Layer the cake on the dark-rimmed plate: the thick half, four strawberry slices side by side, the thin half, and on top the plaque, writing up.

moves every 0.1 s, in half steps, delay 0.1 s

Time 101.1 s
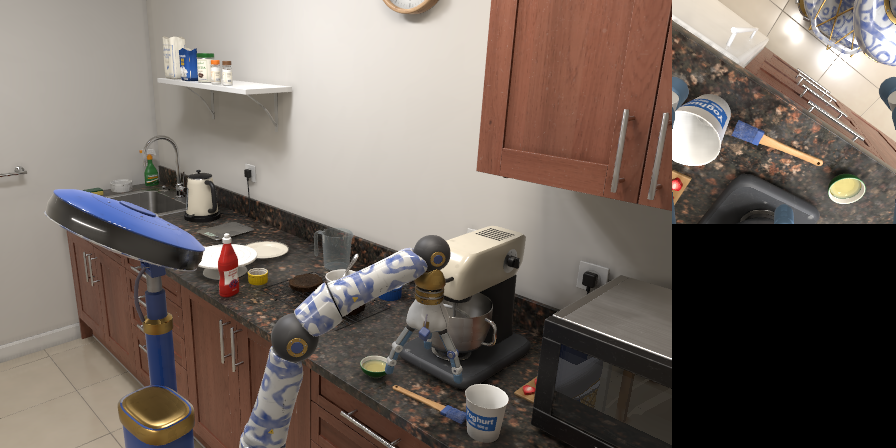C519 R552671524501600500425500567142t500418647i571541647m429541647e484650509

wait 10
R500498500
R500490500e500492500
R500482500e500480500
R500474500e498470499
R500466500e498464499
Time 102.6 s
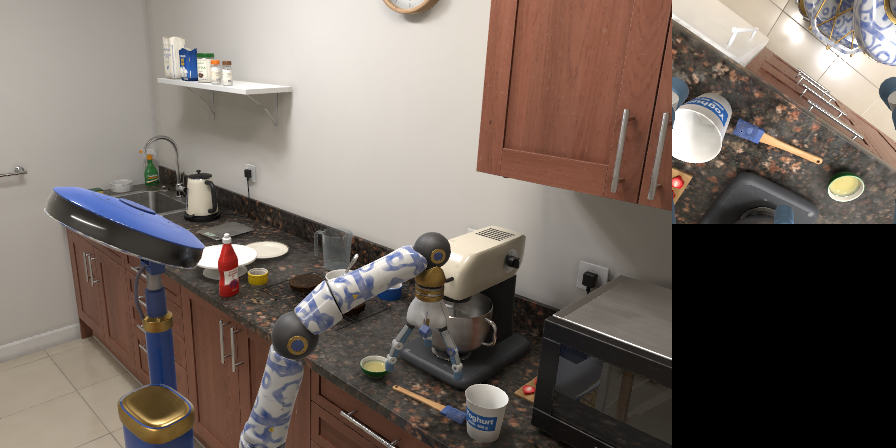C519 R552668524501600500425500567142t500418647i571541647m429541647e484647509

R500456500e502460501
R500450500e506460502
R500450500e506460502
R500452500e504460501
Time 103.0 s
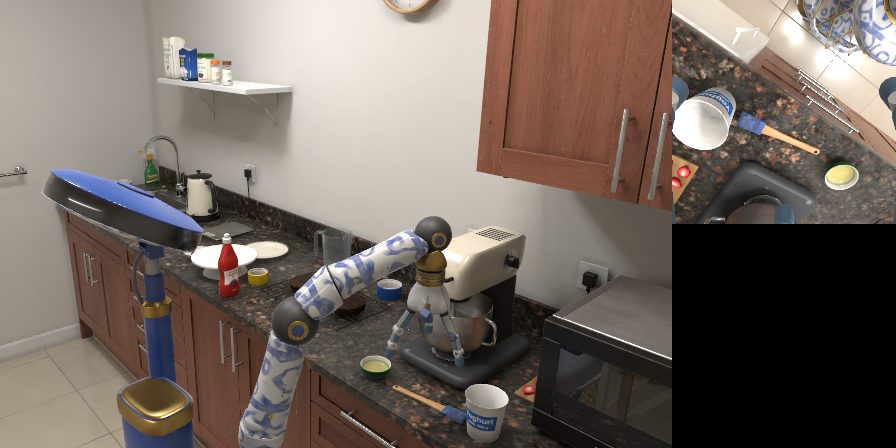C519 R552658524501600500425500566142t500418647i571541647m429541647e485638509

R500456500e502458501
R500460500e500458500
R500460500e500460500
R500460500e500460500
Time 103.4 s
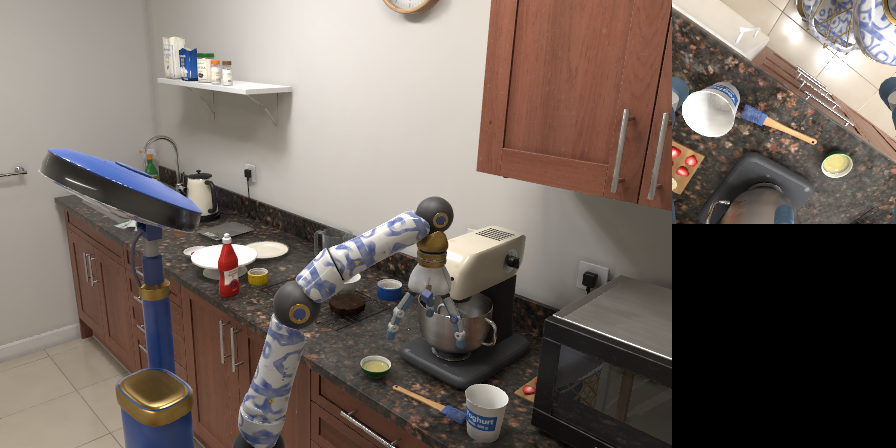C519 R552649524501600500425500566142t500418647i571541647m429541647e485629510

R500462500e498458499
R501460498e498458499
R501458498e500458500
R500458500e500458500
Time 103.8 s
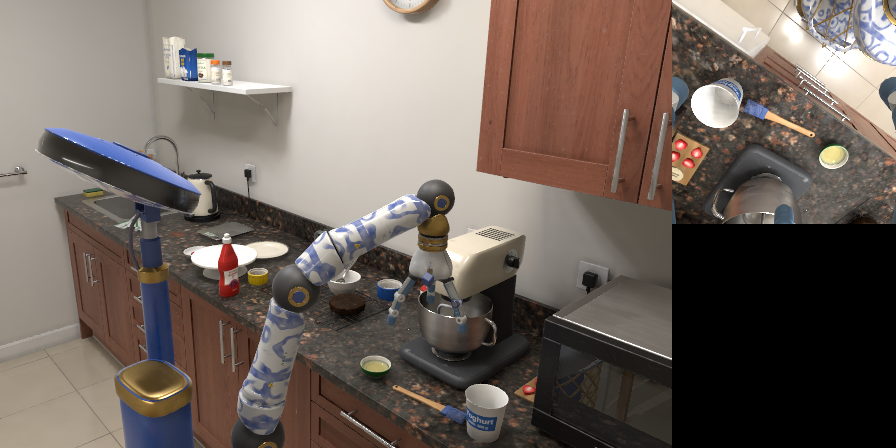C519 R552640524501600500425500567142t500418647i571541647m429541647e485620510

R499456502e502458501
R500458500e500458500
R500458500e500458500
R500460500e498458499
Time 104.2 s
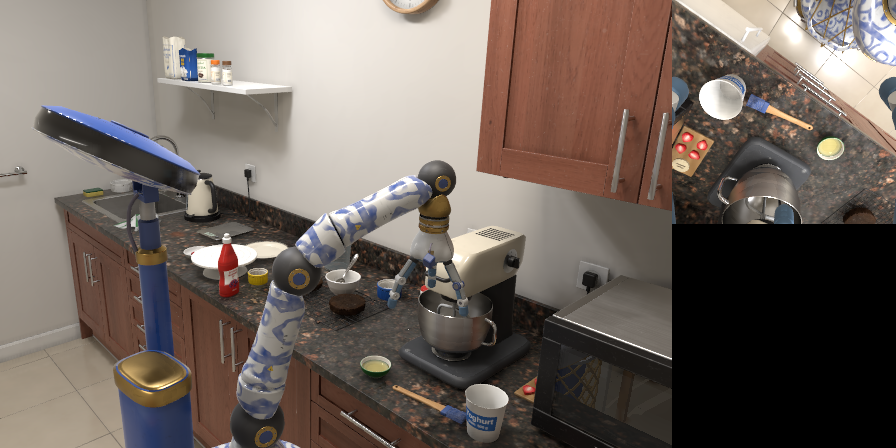C519 R552630524501600500425500567142t500418647i571541647m429541647e485611510

R500460500e498458499
R500460500e500458500
R500460500e500458500
R500458500e500458500
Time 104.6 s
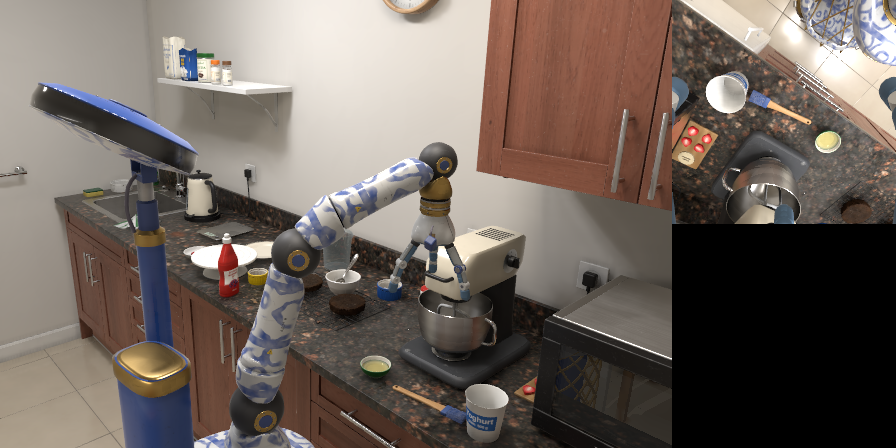C519 R552622524501600500425500566142t500418647i571541647m429541647e485602510

R500456500e500458500
R500456500e500458500
R500458500e500458500
R500458500e500458500
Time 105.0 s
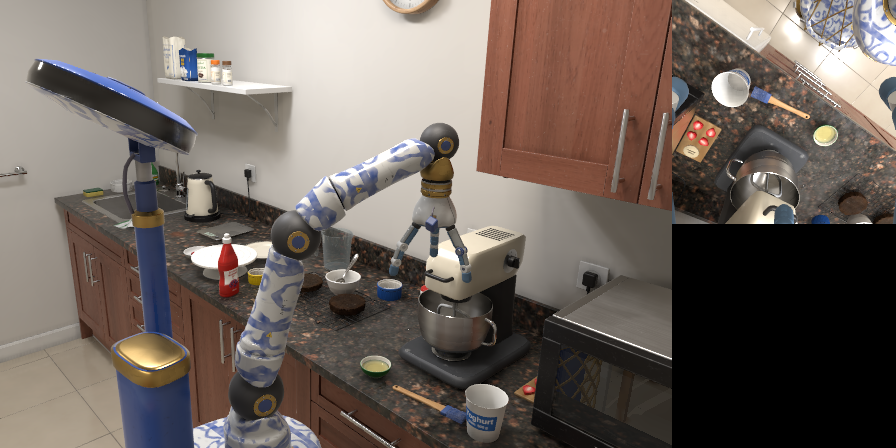C519 R552612524501600500425500566142t500418647i571541647m429541647e485592510

R500462500e498458499
R500468500e494458498
R500476500e493462496
R500484500e494478498
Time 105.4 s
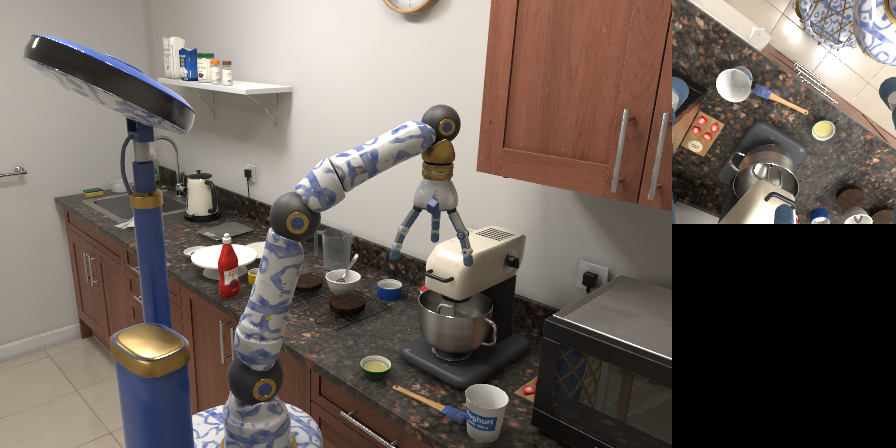C519 R552604524501600500425500566142t500418647i571541647m429541647e484583509

hold
R500498500
hold
hold
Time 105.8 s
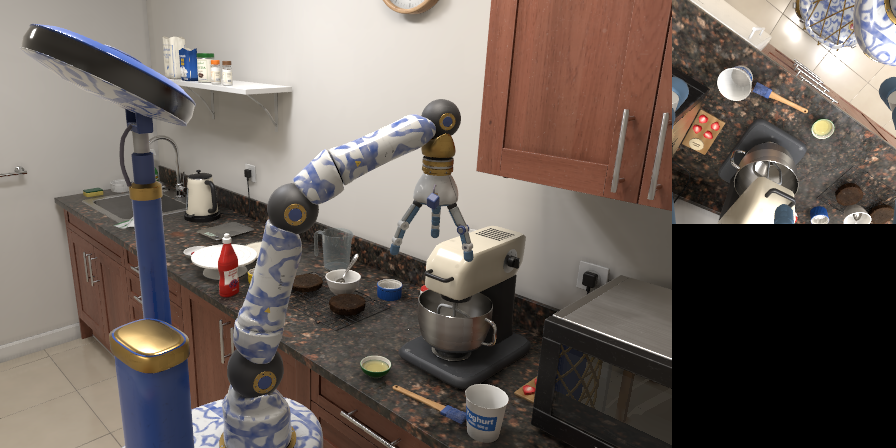C519 R552603524501600500425500566142t500418647i571541647m429541647e483583509

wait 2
B501503500
B502507500
B503512499
B504517499
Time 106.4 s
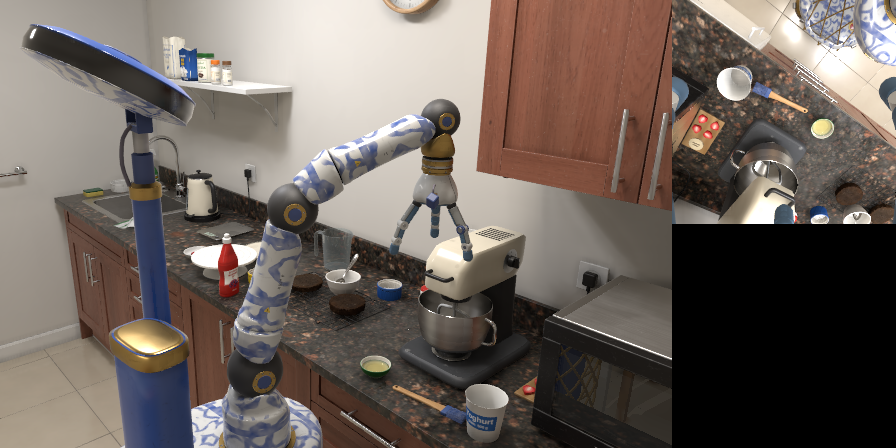C519 R551603525501600500425500567142t500418647i571541647m429541647e482583512

B505522498
B507526498
B508531498
B509535498
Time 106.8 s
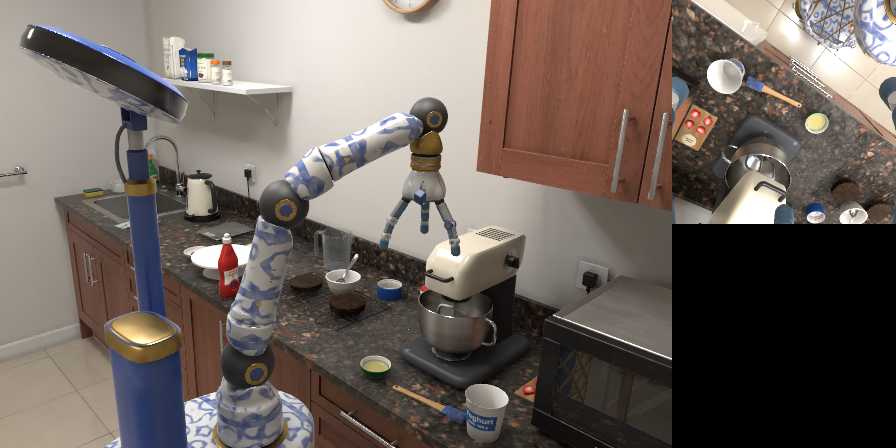C519 R545603533501600500426500567142t500418647i571541647m429541647e476583521

B510539498
B511543498
B512546497
B513549497
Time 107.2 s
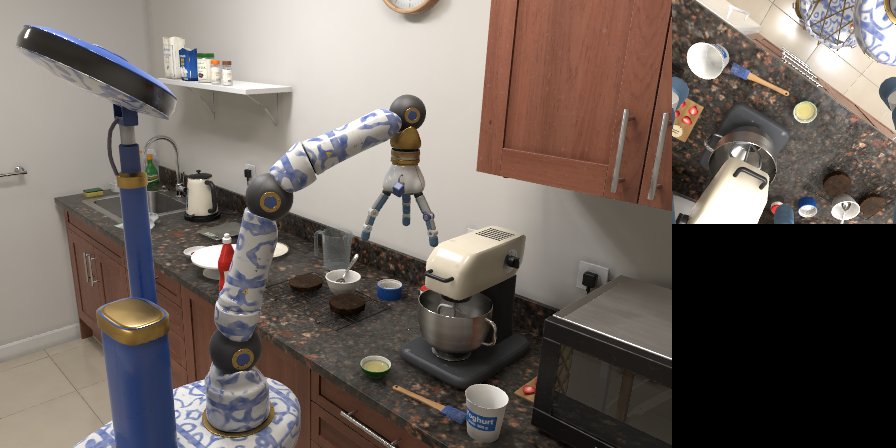C519 R536603548501600500426500567142t500418647i571541647m429541647e465583537

B513553497
B514556496
B515558496
B516560496
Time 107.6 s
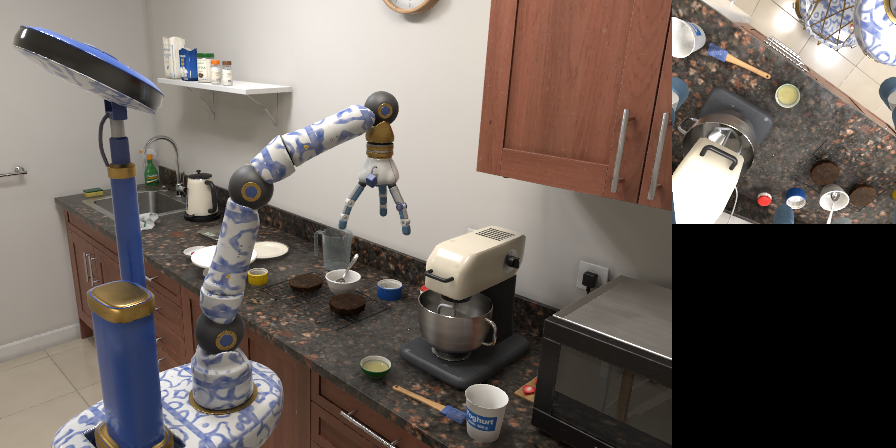C519 R523603567501600500427500568142t500418647i571541647m429541647e452583557

B516561496
B516563496
B516565496
B516566496
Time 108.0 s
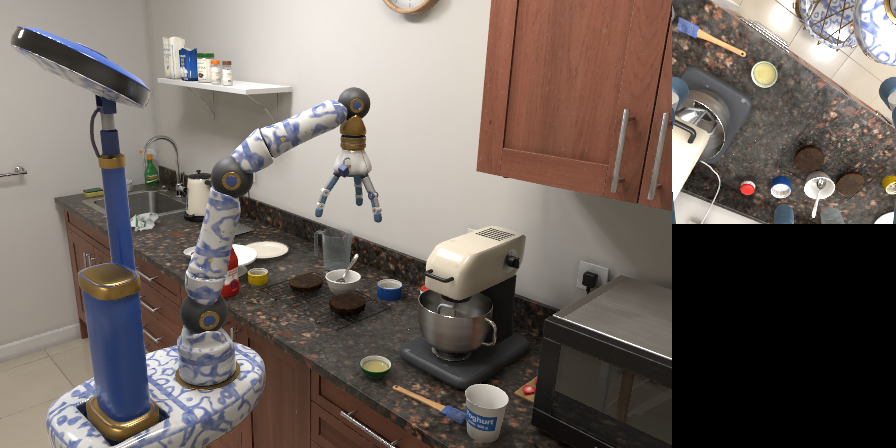C519 R508603590501600500428500569142t500418647i571541647m429541647e437583581

B517565496
B517565496
B517565496
B517565496
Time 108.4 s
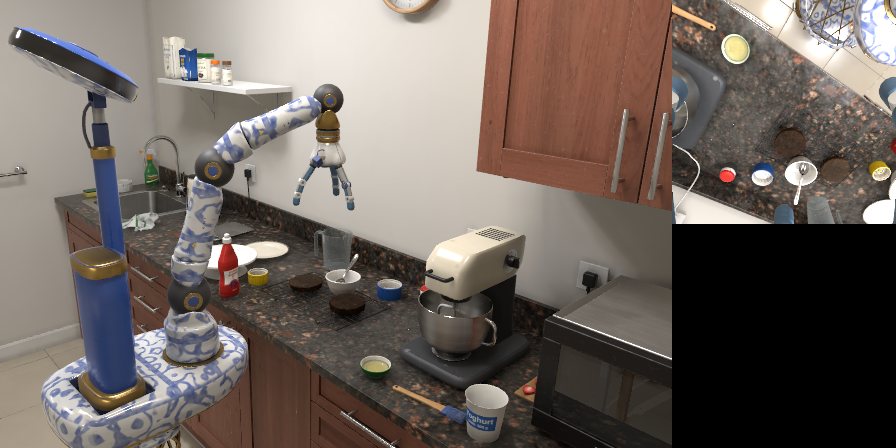C519 R493603614501600500429500570142t500418647i571541647m429541647e422583606

B516564496
B516562496
B515560496
B515558497
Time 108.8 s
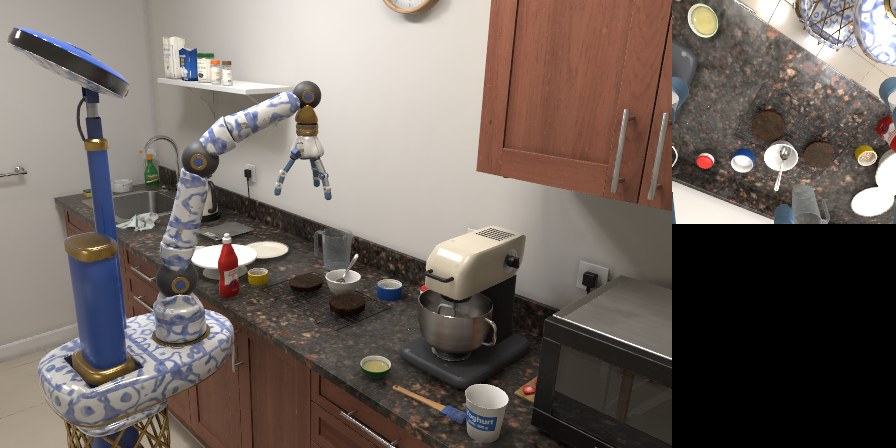C519 R478603637501600500429500571142t500418647i571541647m429541647e407583630

B514556497
B514553497
B513551496
B512547497
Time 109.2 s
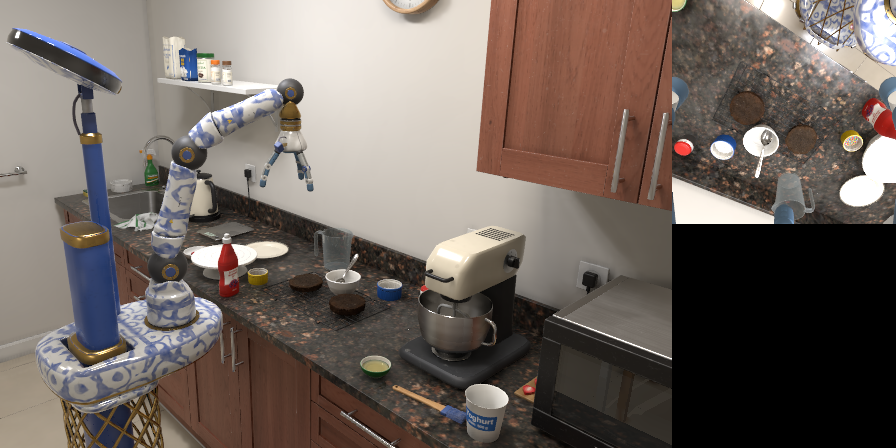C519 R466603658501600500430500572142t500418647i571541647m429541647e395583650

B511543497
B510539498
B509536498
B508532498
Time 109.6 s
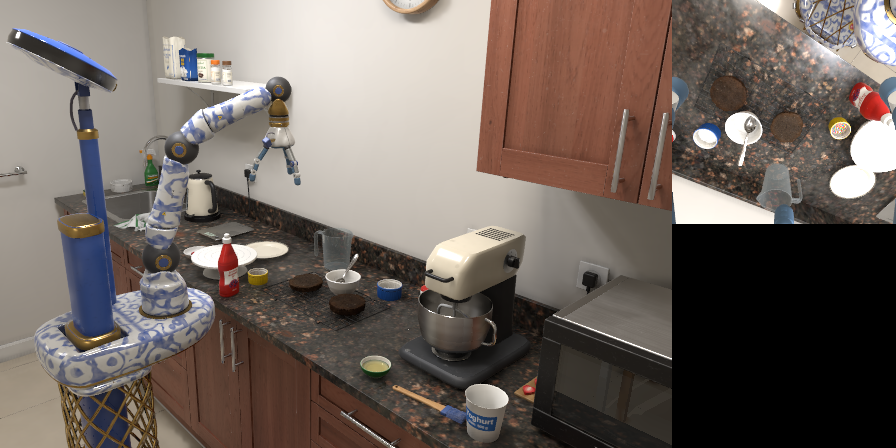C519 R457603674501600500431500572142t500418647i571541647m429541647e386583666

B507527498
B506522499
B505518499
B503513499
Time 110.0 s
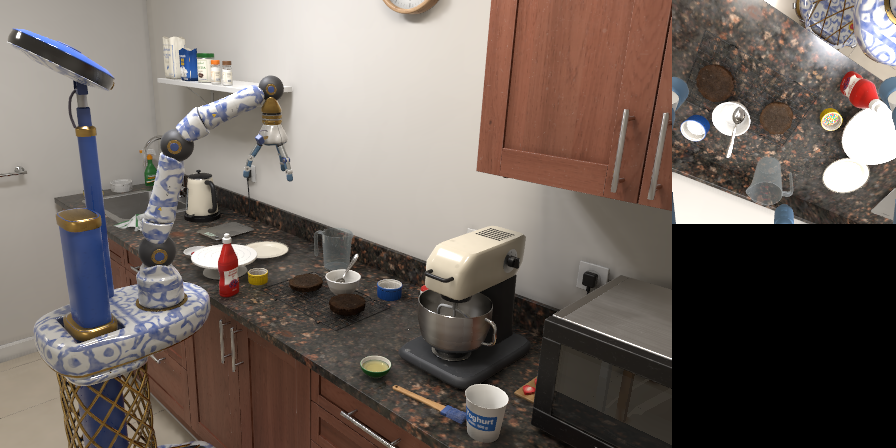C519 R452603683501600500431500572142t500418647i571541647m429541647e381583675

B502508499
B501504500
hold
hold
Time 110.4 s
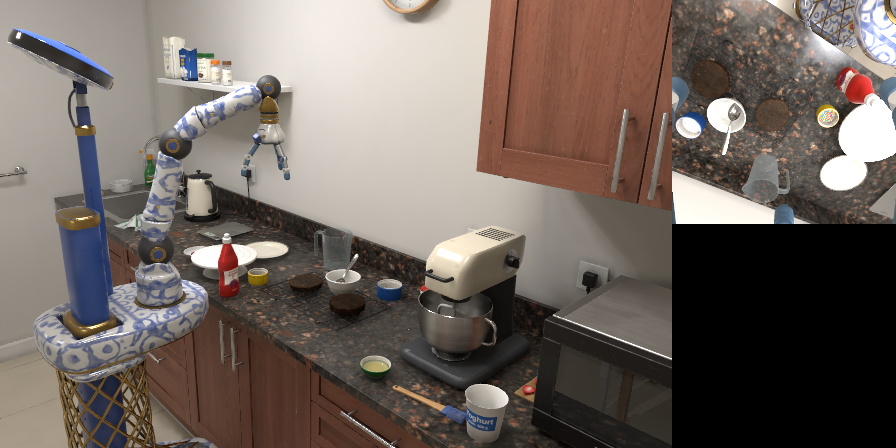C519 R450603686501600500431500573142t500418647i571541647m429541647e380583677

hold
hold
hold
R504510499500502500500
R513522497500504500500
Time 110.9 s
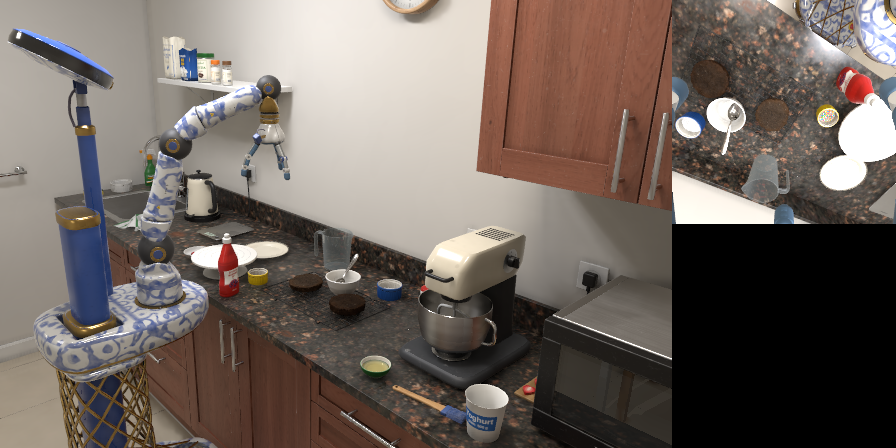C519 R450603686501600500431500573142t500418647i571541647m429541647e380583677

R526542497500508500500
R536562495500514500500
R548582492500518500500
R556596491500520500500
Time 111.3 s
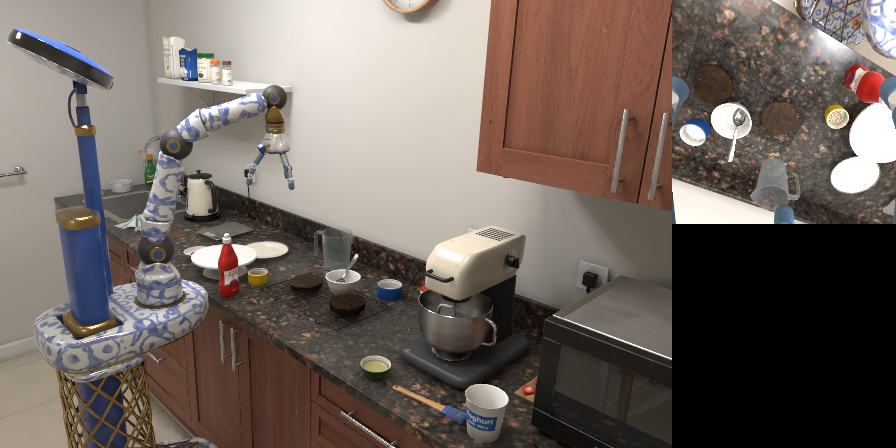C519 R457615685500600500437500578142t500418647i571541647m429541647e382583677

R558602491500520500500
R560604492501520498500
R560604492499522498500
R560604492499522498500
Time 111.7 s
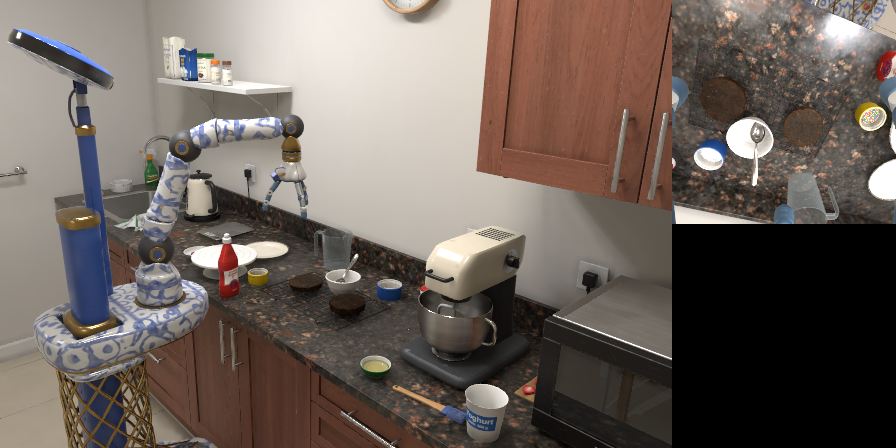C519 R470637683500600500450500587142t500418647i571541647m429541647e391586680

R560604492501522498500
R561604490501522498500
R563604490500522500500
R563604490501522498500
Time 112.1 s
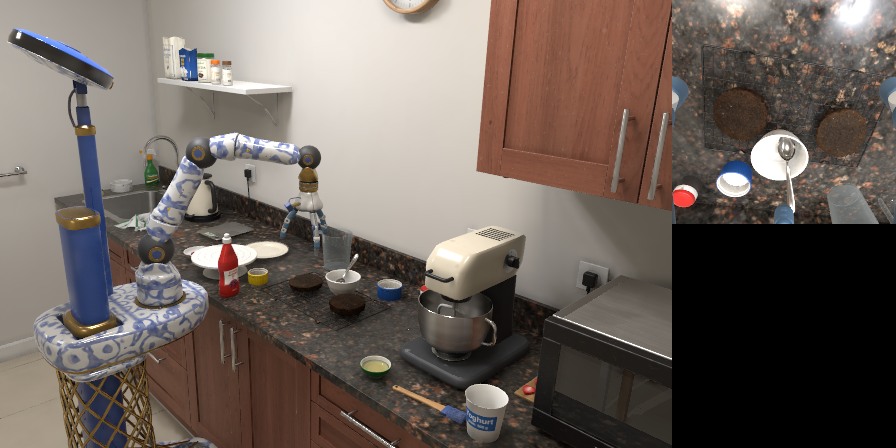C519 R483660681500600500465500594142t500418647i571541647m429541647e404593683

R563604490501520498500
R558598491499520498500
R552588493499518498500
R543572495501516498500
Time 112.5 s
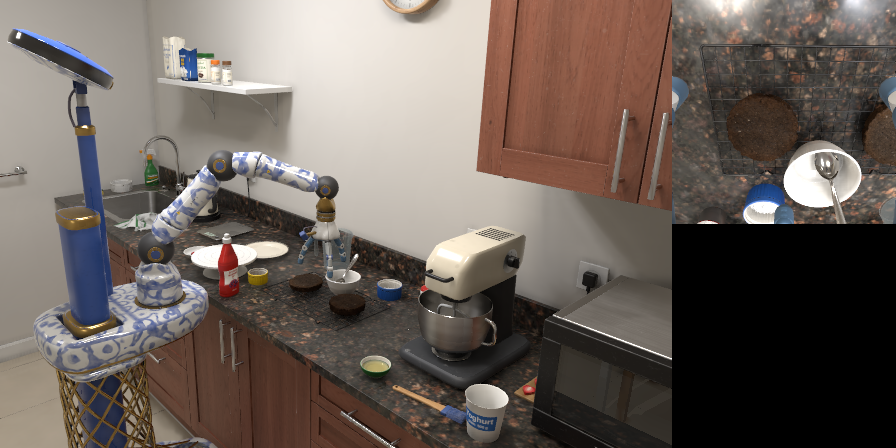C519 R496682679499600500480500598142t500418647i571541647m429541647e418604684

R530548496501512498500
R519530497
R508514500501502498500
hold
